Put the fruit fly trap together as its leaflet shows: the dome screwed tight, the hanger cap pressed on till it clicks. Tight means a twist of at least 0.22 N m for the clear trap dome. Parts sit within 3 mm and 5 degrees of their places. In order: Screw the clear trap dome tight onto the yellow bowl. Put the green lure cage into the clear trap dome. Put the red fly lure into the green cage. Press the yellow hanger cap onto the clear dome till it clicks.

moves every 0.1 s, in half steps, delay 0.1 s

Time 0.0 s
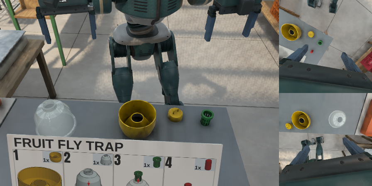C544 R451588388501600500403501477110e402539444 L560589395500600500597500524110e609560445

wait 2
R496500501500502500500
R488498500498504498500
R480496500497506496500
R473496499497510496500e485506517
R467496500497512496500e484504523
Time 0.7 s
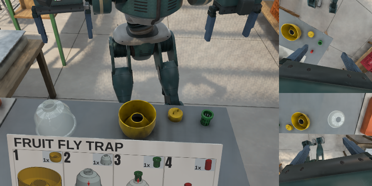C544 R448587388502600499402502480110e400540446 L560589395500600500597500524110e609560445

R462496501497514494500e478510526
R456496502495516493500e473518529
R454498502494518491500e469522532
R452502505496518489500e467526532
R450508507498518488500e465532533
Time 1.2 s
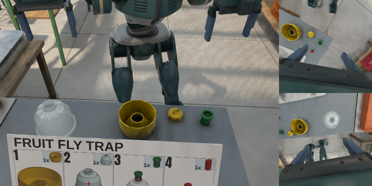C544 R437586388509599494401509494110e394544453 L560589395500600500597500524110e609560445

R450512507497518486500e465540533
R454516506497518484500e467546530
R460522505497518482500e469550528
R466528504499516482500e470554524
R476532502501514482500
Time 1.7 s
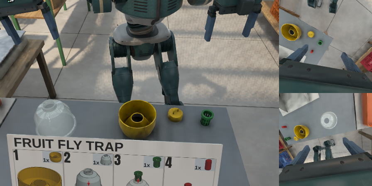C544 R425591389522597489403524510110e384555462 L560589395500600500597500524110e609560445

R488536500500510480500
R499538496500508480500e480568502
R513538492503504481500e486566490
R525538489503500481500e492568477
R536536485503498481500e497564470
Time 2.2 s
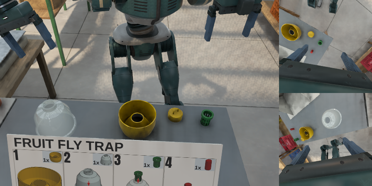C544 R424600388539591488411541518110e378572463 L560589395500600500597500524110e609560445

R550530483503494483500e503556463
R558526481502490487500e508552456
R562522483501488492500e514542453 Le500502500
R564520484499486496500e515530450
R565518486498484502500e519520448
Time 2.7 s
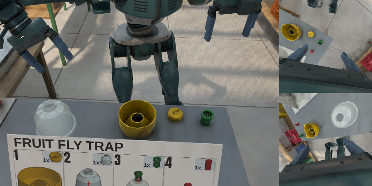C544 R438608384551586493415551512110e380587452 L560589395500600500597500524110e609560445

R553522490499482508500e520510452
R537524493499482514500e517500458
R526526495497482519500e516494465
R511526496498484523500e513490471
R502528498498486525500e512484477 Le500498502
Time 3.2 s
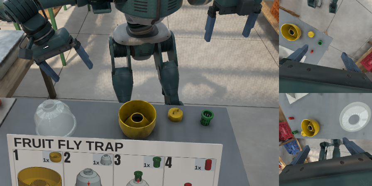C544 R449614382541591499409541497110e385589440 L560589395500600500597500524110e609560445

R494526499498486525500e509482484 Le500500502
R488524500496486525500e510484488
R486520501498488523500e508484490
R484516499498490523500e506486491
R483512497498490521500e508482490
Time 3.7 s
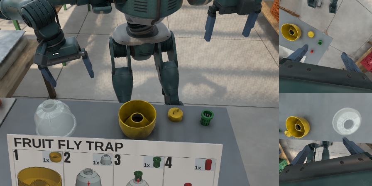C544 R447620382522598501403521486110e388585436 L560589395500600500597500524110e609560445

R484512499499492518500e505486493
R486508499499494516500e505484495
R487506498499494514500e502488498
R487504498498496511500e504488497
R490504500499496508500
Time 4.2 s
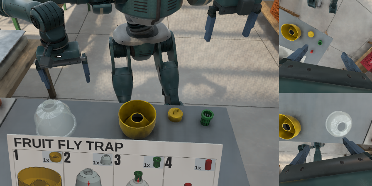C544 R443623381504600500403504478110e389581434 L560588395500600500597500524110e609560445

R492502499499498506500
hold
R500500500500500502500
hold
hold
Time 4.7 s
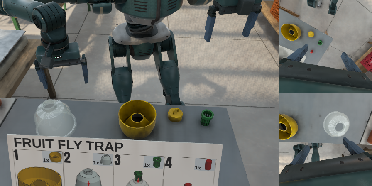C544 R442623381500600500403500477110e389580434 L560589395500600500597500524110e609560445

hold
B504500497
B515501486
B529503473
R499504496 B538503466
B534503470
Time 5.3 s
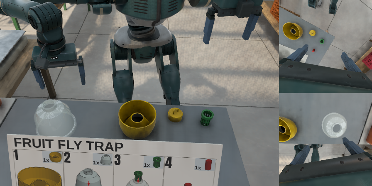C544 R440623379500600500402500479110e389580432 L559588390500600499598500521110e608560436

B521502481
hold
hold
hold
hold
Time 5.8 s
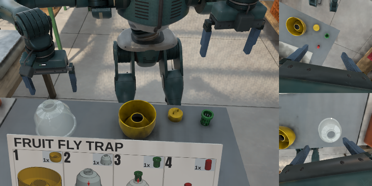C544 R434623373500600500401500487110e388580430 L554589375500600500599500514110e607560420

hold
hold
R486500492500500500497
R472502483
R468514481500500500497
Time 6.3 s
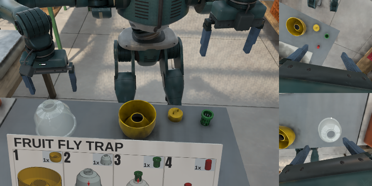C544 R433623372500600500401500487107e388580431 L554589375500600500599500514110e607560421

R473526485
R484528491500500500497
R495522497
R500514500500500500497
R500510500
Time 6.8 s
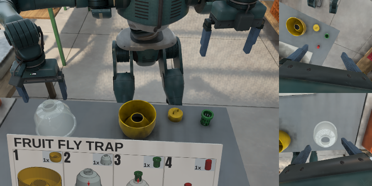C544 R428628369500600500401500487101e387582431 L554589375500600500599500514110e607560421

R500506500498500500497
hold
R500500500500500500497
hold
R500500500500500500497
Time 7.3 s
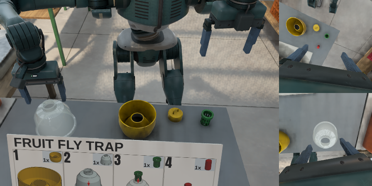C544 R428630369500600500401500487092e387582432 L554589375500600500599500514110e607560421

hold
R500500500500500500497
hold
R500502500500500500474
R502508500
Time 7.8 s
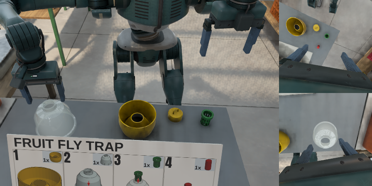C544 R428630369500600500401500487086e387582432 L554589375500600500599500514110e607560421

R502516502
R502522502
R500522500
R500520500
R500518500
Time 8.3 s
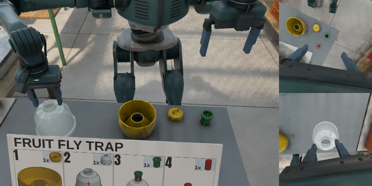C544 R428633369500600500401500487060e387583432 L554589375500600500599500514110e607560421

R500512500
hold
hold
R500500500500500500474
hold
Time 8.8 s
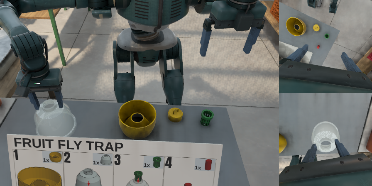C544 R428637369500600500401500487060e387584432 L554589375500600500599500514110e607560421

hold
hold
hold
hold
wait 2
R504474499500494500500 L486522503506488501500e494494499
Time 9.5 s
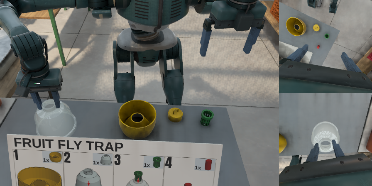C544 R428637369500600500401500487043e387584432 L554589375500600500599500514110e607560421

R514448499500488500500 L472546505515472503500e487488498
R540432499500480500500 L461564509524454508500e482498489
R567432502500476500500 L455570510530442511500e485520482
R586440503500474500500 L451574509531438515500e490538479
R596450503500472500500 L448576507530438519500e501548484
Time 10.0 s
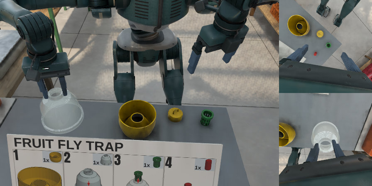C544 R439622369500600499404500472043e389580427 L545603377491598517587500548110e604561418

R602460502502472500500 L446574506527436524500e517560491
R606466501500474500500 L446572504523436526500e526570495
R604472503500474500500 L447572501519438529500e531568503
R605476505500472500500 L447570499518438531500e534562510
R608480503500472498500e570474449 L447572497514436534500e540560519
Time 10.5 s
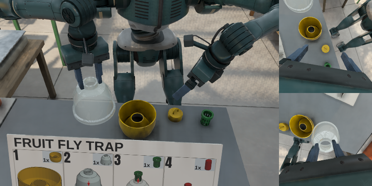C544 R466613370499600500414499448043e403573412 L530623377456587523546500589110e608576416

R608488503500474498500e575476452 L448570493508436535500
R604496503500474500500 L447570489504436536500
R596504503500474500500 L451566489500438535500
R573512501500478498500 L461554489497448529500
R549518501500484498500 L472540491496462521500
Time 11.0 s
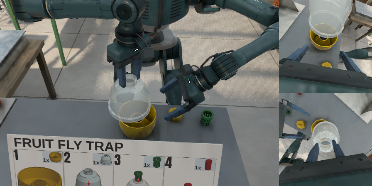C544 R493611371500600500430500429043e423568400 L517641375426567493490500600110e617591421

R523522502 L481528495498482511500
R508522501 L487520498499494504500
R502516500500498500500 L491514497
R500508500 L494510499
R500504500500500500500
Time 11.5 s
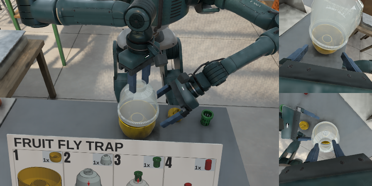C544 R498616372500600500433500425043e427571397 L513647374423562483478500598110e617595422

hold
hold
hold
R496504501 L496506499
R494508501 L492512499
R496510501 L488514500
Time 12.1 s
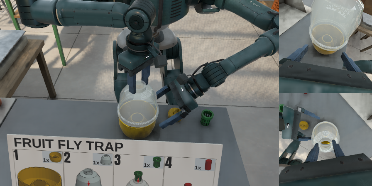C544 R497617372500600500433500425043e427571397 L512648374423562483478500598110e616596421

R498510500 L487512498
R498512500 L487512498
R498512500 L486512499
R500512500 L485512497
R500512500 L485512497
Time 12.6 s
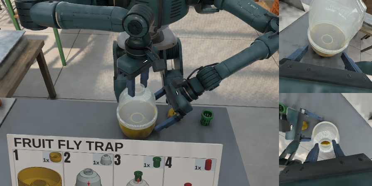C544 R497620372500600500433500425043e426573397 L508652373423562483478500598110e613597420

R500512500 L487512498
R500512500 L489510498
R500514500 L491508497
hold
hold
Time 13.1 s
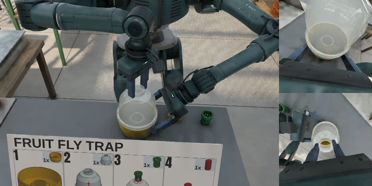C544 R497621372500600500433500425043e426573397 L506654373423562483478500598110e610599418

hold
R500514500500526500500 L502500498500500500497
R500514500500556500500e500492502
R500514500500580500500 L500500500500500500497
R500514500500594500500
R500514500500602500500
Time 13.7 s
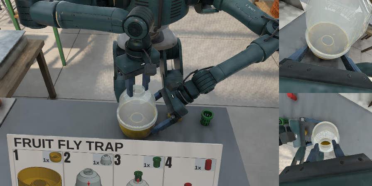C544 R497621372500600500412500452043e426572397 L506654373423562483478500598107e610599418

R500514500498604500500
R500514500498604500500
R502514500500604500500e500492502
R502514500500604500500e500490502
R502514500500602500500e500492502
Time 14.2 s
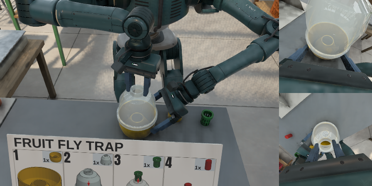C544 R497621372500600500410500544043e426570398 L506654373423562483478500598106e610599418

R502514500500604498500e500492502
R502514500498604498500
R502514500498604500500
R502514500498604500500
R502514498498604498500
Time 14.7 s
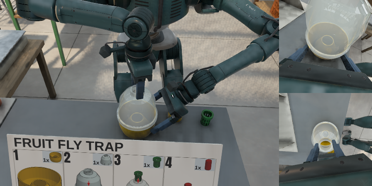C544 R497622372500600500482500598043e427567398 L506654373423562482478500598106e610599418

R502514498498604498500e502492502
R502514498498602500500e503486504
R502514498498604500500e505486503
R502514498498604500500e504490501
R502514498498604500500e504490501
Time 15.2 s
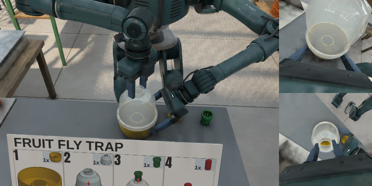C544 R497622372500600501569499572043e427563399 L506654373423562482478500598106e610599418

R502514498498604500500e505486503
R501514496498602500500
R501514496498604500500
R499514496498604500500
R499514496498604500500
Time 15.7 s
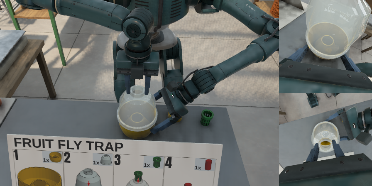C544 R497622372501600501599499486043e428559401 L506654373423562482478500597106e610599418

R499514496498602500500
R499514496500588500500e509486503
R499514496500570500500
R500512498500552500500 L498500500500500500497
R500512498500536500500
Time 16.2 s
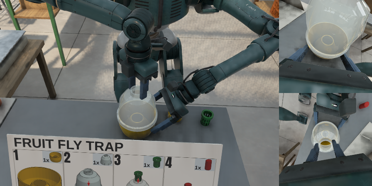C544 R497622372500600500559500419043e429556402 L506654373423562483478501598105e610599418

R502512498500522500500 L496500499500500500497
hold
R502512498
hold
L496502499500498502500
hold
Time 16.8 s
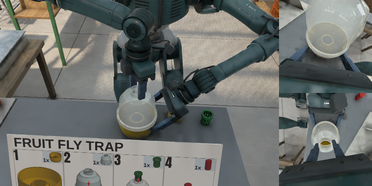C544 R497622372500600500546500411043e429555402 L506654373424562483479501598103e610599418

hold
R502506500 L498498498500498500507
R500502500500502500522 L500496500
L502498500
R500500500
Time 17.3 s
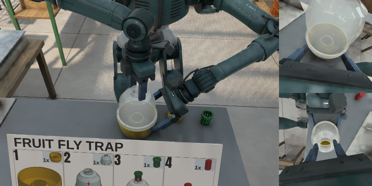C544 R497623372500600500546500411053e429555402 L506654373423562483478501598110e610598418

hold
hold
hold
L521484502
L543468511502500500500
L562460527503500493500
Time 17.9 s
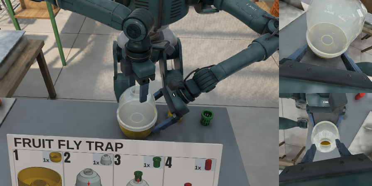C544 R497623372500600500545500411065e429555402 L508653373423562482478500598110e612598419

L573462544503502485500
Re500500500 L577464553506502477500e550432540
R502496500 L578468559507500470460
R508478501 L577472563508500466460
R521462502 L577474565508500464460
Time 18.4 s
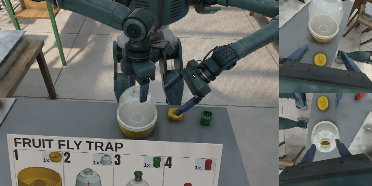C544 R497622372500600500545500411065e429555402 L527642384434573485478500598108e626584429

R549470503 L579474567508502464460
R580492504 L579474567510502464460
R594512505 L579476567510500464465
R595520507 L579476567510500464500e521462547
R591524508 L578476569508500464500
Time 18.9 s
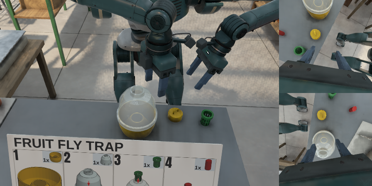C544 R512618373500600500545500411065e442553399 L547635402460591491478500598063e634572442

R592528506 L578474569508502464500
R591532506 L574478562510502464500
R589536506 L565482553510500464500
R587540507 L550488542507500470500
R584542505 L534492528506500479500
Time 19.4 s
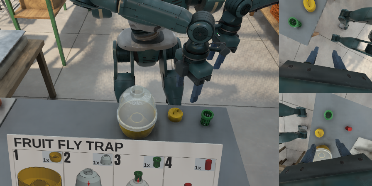C544 R536626375500600500545501411065e466558396 L566629419490599497478500598046e638566454

R582546505 L519496515
R574550505 L507500503501500496500
R555548502498500498500
R533540500
R514530499
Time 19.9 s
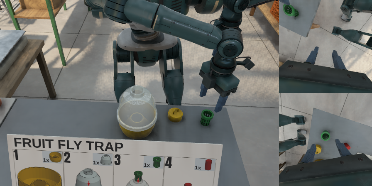C544 R556638376500600500545501411065e486568398 L571628422500600500478500598046e638565455

R504522501
R500516500
R500510500
hold
R500502500
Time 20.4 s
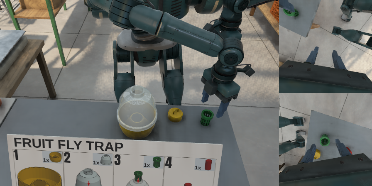C544 R558643377500600500545500411065e488572399 L571628422500600500478500598046e638565454

hold
hold
R496510501500500500491
R492518503
R492526501
R496526501
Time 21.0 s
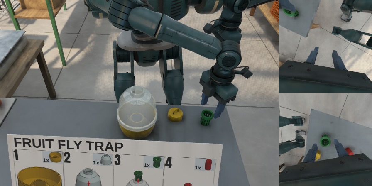C544 R557646377500600500545500411056e487572398 L571628422500600500478500598046e638565454

R498526500
R500524500
R500516500
hold
hold
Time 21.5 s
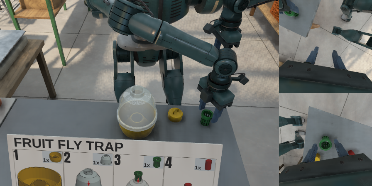C544 R557652377500600500545500411056e488576398 L571628422500600500478500598046e638565454

R500498500500500500475
hold
hold
hold
hold
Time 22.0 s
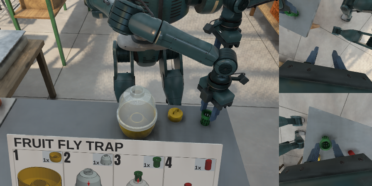C544 R557652377500600500545500411039e488576398 L571628422500600500478500598046e638565454

hold
R496476499
R487450498
R469430497
R451424497
R438424495e436440497
